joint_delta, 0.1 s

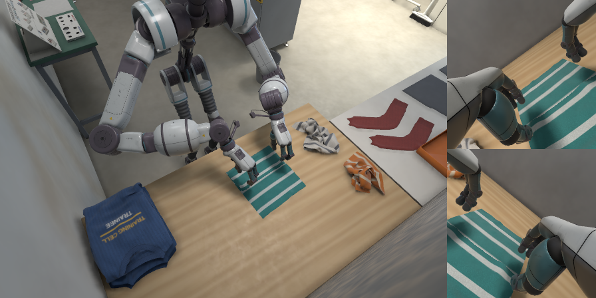R joints 68 51 -65 122 25 -70 60, 660 -135 896, 12 2 -99, 98 16 13, 50, tips 21 23 153, 30 93 155, 6 93 155. L joints 43 23 -34 122 8 -87 35, 655 65 897, 13 -1 -99, -99 11 -13, 50, tips 21 -23 154, 30 -93 155, 6 -93 154. Torso joints 490. Base. Camera 1095 -546 1971, -46 31 -83, 57 82 0

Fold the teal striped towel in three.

R484516499542478486521500t500500500i500501500m500500500 L476509495541483488511501t500500500i500500500m500500500 B500500500
